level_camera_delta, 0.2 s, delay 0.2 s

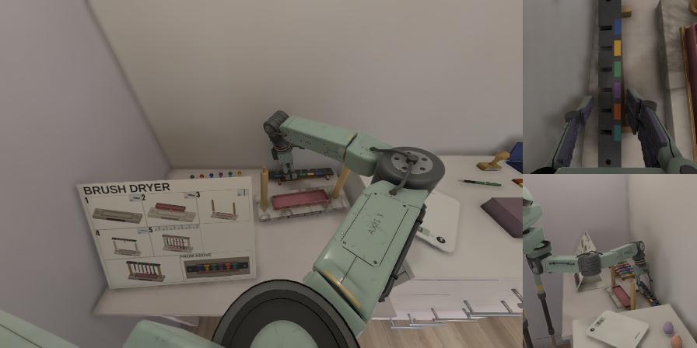R 121 521 546, 29 95 12, 8 11 -99, 53. Base. Camera 564, 0 71 71, 100 0 0

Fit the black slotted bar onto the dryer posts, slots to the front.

R502513501500500500500 B500500500
